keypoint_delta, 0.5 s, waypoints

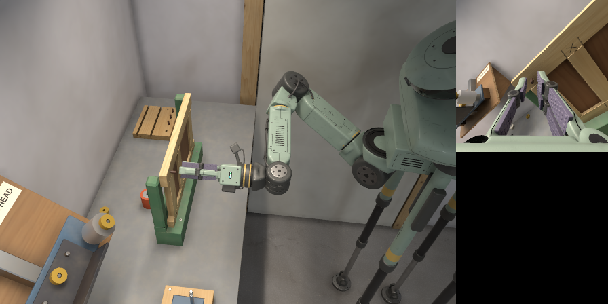R -100 778 702, -99 0 10, 8 71 70, 20. Base. Camera 1059, 1 71 71, 100 -1 0

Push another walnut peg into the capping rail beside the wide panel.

R511500498499500501499500501 B500500500
